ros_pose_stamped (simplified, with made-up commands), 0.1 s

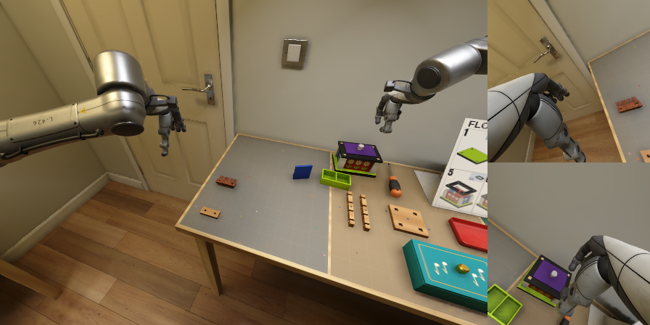R 727 -398 232, 0 0 -100, 98 -19 0, 20, tips 16 25 122, 18 76 124, 7 47 80, -11 44 71. L 604 241 238, 0 0 -100, -100 0 0, 104, tips 9 10 133, 25 -112 135, 7 -113 135, -11 -113 131. Camera 140 5 564, 75 5 -66, 7 -100 0
right_pose: {position: {x: 0.7269, y: -0.3980, z: 0.2319}, orientation: {x: -0.770, y: -0.638, z: 0.001, w: 0.000}}
right_gripper: {position: 0.0204}
right_thumb: {thumb_x: 0.0155, thumb_y: 0.0251, thumb_z: 0.1220}
right_index: {index_x: 0.0176, index_y: 0.0764, index_z: 0.1237}
right_middle: {middle_x: 0.0070, middle_y: 0.0469, middle_z: 0.0804}
right_ring: {ring_x: -0.0107, ring_y: 0.0438, ring_z: 0.0709}
left_pose: {position: {x: 0.6038, y: 0.2405, z: 0.2385}, orientation: {x: -0.707, y: 0.707, z: 0.001, w: 0.000}}
left_gripper: {position: 0.1037}
left_thumb: {thumb_x: 0.0088, thumb_y: 0.0099, thumb_z: 0.1331}
left_index: {index_x: 0.0249, index_y: -0.1125, index_z: 0.1348}
left_middle: {middle_x: 0.0065, middle_y: -0.1125, middle_z: 0.1353}
left_ring: {ring_x: -0.0113, ring_y: -0.1132, ring_z: 0.1313}

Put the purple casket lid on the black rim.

finished: true
